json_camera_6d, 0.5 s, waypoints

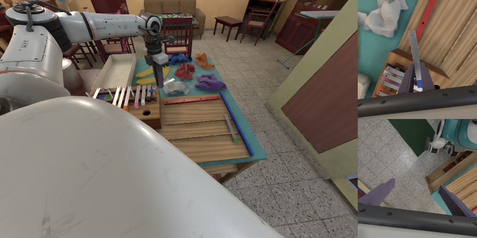R 393 145 -2, 0 62 78, -74 -52 41, 128. L -102 -187 640, 0 62 79, 66 59 -46, 17. Base. Head 42 52. Camera 585, 0 -62 -78
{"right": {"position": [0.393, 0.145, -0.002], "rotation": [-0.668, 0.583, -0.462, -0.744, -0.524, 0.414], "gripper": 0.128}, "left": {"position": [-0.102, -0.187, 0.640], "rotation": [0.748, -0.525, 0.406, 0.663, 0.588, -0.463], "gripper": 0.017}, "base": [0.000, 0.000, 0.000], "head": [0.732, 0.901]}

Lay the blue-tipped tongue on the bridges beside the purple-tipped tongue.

{"right": {"position": [0.393, 0.145, -0.002], "rotation": [-0.668, 0.584, -0.461, -0.744, -0.524, 0.415], "gripper": 0.128}, "left": {"position": [-0.241, -0.198, 0.592], "rotation": [0.421, -0.716, 0.558, 0.907, 0.331, -0.259], "gripper": 0.000}, "base": [0.000, 0.000, 0.000], "head": [0.730, 0.901]}
